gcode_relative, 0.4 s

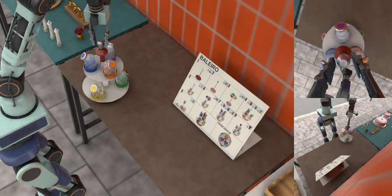R 475 100 335, 0 1 -100, 65 -76 -1, 44. Base. Camera -138 -1107 1463, 39 53 -75, 81 -59 0

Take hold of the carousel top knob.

G91 G1 X0.1 Y-0.3 Z0.1 A0.0 B0.0 C43.9 S44.3
